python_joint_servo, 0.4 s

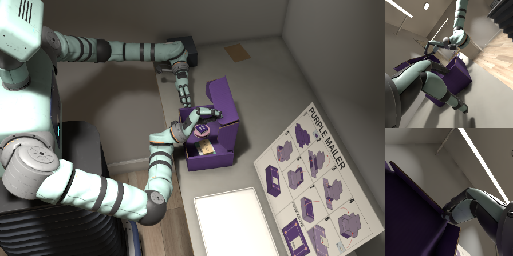R joints 58 22 -80 90 -32 -110 140, 550 -7 1048, 100 -4 -7, 7 0 100, 0, tips 13 33 104, 18 44 106, 0 46 106. L joints 33 44 -22 72 148 -90 -60, 482 210 902, 3 -56 -83, -4 83 -56, 81, tips 13 10 103, 18 -85 105, 4 -90 105. Torso joints 283. Base. Camera 305 -824 1956, 13 65 -75, 98 -20 0
right.servo_j([1.014, 0.392, -1.390, 1.565, -0.558, -1.924, 2.435])
right.gripper.move(0.000)
right.move_thumb(0.013, 0.033, 0.104)
right.move_index(0.018, 0.044, 0.106)
right.move_middle(0.000, 0.046, 0.106)
left.servo_j([0.573, 0.771, -0.385, 1.258, 2.577, -1.577, -1.053])
left.gripper.move(0.081)
left.move_thumb(0.013, 0.010, 0.103)
left.move_index(0.018, -0.085, 0.105)
left.move_middle(0.004, -0.090, 0.105)
torso.move(0.283)
base.move(0.000, 0.000, 0.000)

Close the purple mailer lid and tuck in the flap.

right.servo_j([1.011, 0.386, -1.393, 1.542, -0.559, -1.913, 2.448])
right.gripper.move(0.001)
right.move_thumb(0.017, 0.063, 0.087)
right.move_index(0.015, 0.022, 0.094)
right.move_middle(0.004, 0.032, 0.099)
left.servo_j([0.578, 0.770, -0.395, 1.253, 2.561, -1.578, -1.052])
left.gripper.move(0.070)
left.move_index(0.018, -0.074, 0.107)
left.move_middle(0.004, -0.085, 0.107)
